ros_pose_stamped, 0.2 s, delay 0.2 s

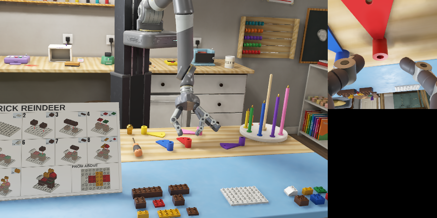R 569 -195 786, 44 -32 -84, 68 73 8, 52, tips 0 -39 176, 30 124 157, 0 37 178, -30 124 157. Base. Camera 1512 -1260 1311, -69 66 -29, 68 73 5
pose: {position: {x: 0.5685, y: -0.1948, z: 0.7860}, orientation: {x: 0.360, y: 0.888, z: -0.068, w: 0.278}}
gripper: {position: 0.0522}
thumb: {thumb_x: 0.0000, thumb_y: -0.0388, thumb_z: 0.1757}
index: {index_x: 0.0303, index_y: 0.1244, index_z: 0.1573}
middle: {middle_x: 0.0000, middle_y: 0.0367, middle_z: 0.1784}
ring: {ring_x: -0.0303, ring_y: 0.1244, ring_z: 0.1573}
base: {forward: 0.0000, left: 0.0000, turn_left: 0.000}

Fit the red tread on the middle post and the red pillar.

pose: {position: {x: 0.5673, y: -0.1972, z: 0.7820}, orientation: {x: 0.358, y: 0.889, z: -0.073, w: 0.277}}
gripper: {position: 0.0521}
thumb: {thumb_x: 0.0000, thumb_y: -0.0387, thumb_z: 0.1764}
index: {index_x: 0.0303, index_y: 0.1247, index_z: 0.1572}
middle: {middle_x: 0.0000, middle_y: 0.0368, middle_z: 0.1785}
ring: {ring_x: -0.0303, ring_y: 0.1246, ring_z: 0.1572}
base: {forward: -0.0001, left: 0.0000, turn_left: 0.000}
